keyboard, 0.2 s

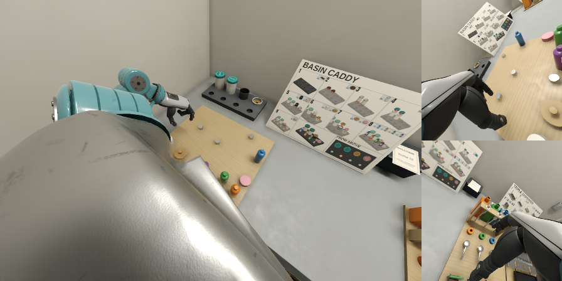R 536 337 -155, 1 100 0, 83 -1 56, 96, tips 15 -12 123, 21 106 124, 4 106 125. L -113 426 391, 0 100 1, -92 1 -40, 35, tips 16 -12 124, 15 -81 126, 6 -43 74. Base. Camera 538, 0 82 57, 100 0 0

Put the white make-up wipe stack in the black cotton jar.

L> a34 f13 s22
